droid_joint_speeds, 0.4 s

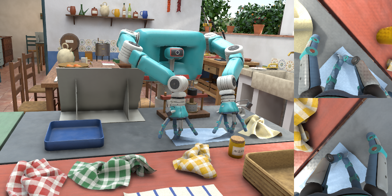R joints 80 30 -92 53 -90 62 45, 618 -197 33, 17 -2 -98, -98 8 -18, 0, tips 0 -6 123, 75 0 122, 0 6 124, -84 0 118. L joints 84 14 -95 47 -99 54 53, 631 58 35, 37 -2 -93, 93 -8 37, 0, tips 0 6 124, 75 0 122, 0 -6 124, -81 0 120. Torso joints 477. Base. Camera 1489 -644 452, -91 32 -26, 32 95 4

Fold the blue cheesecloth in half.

[-0.05, -0.13, 0.02, -0.26, 0.02, -0.04, -0.15, 1.00, 0.000, 0.000, 0.000, 0.000, 0.000, 0.000, 0.000, 0.000, 0.000, 0.000, 0.000, 0.000, -0.07, -0.16, 0.01, -0.32, 0.03, -0.04, -0.18, 1.00, 0.000, 0.000, 0.000, 0.000, 0.000, 0.000, 0.000, 0.000, 0.000, 0.000, 0.000, 0.000, 0.000, 0.000, 0.000, 0.000]
